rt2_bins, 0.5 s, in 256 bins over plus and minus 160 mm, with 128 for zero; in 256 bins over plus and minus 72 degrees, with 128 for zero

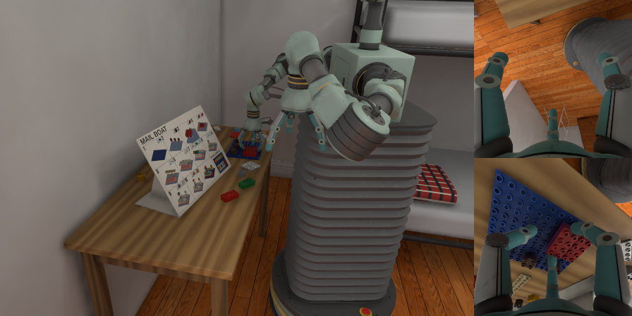R 363 -359 33, 1 -1 -100, 23 97 -1, 63, tips 0 -37 147, 36 19 147, -36 19 147. L 300 286 343, 0 0 -100, 0 -100 0, 142, tips 0 82 147, 71 -41 147, -71 -41 147. Base. Camera 482 1143 714, -3 -90 -44, -100 2 2

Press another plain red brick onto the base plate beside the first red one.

0 125 124 117 128 128 128 168 128 128 128 128 129 128 129 129 128 128 129 128 128 128 128 0 128 128 128 128 128 128 128 128 128 128 128 128
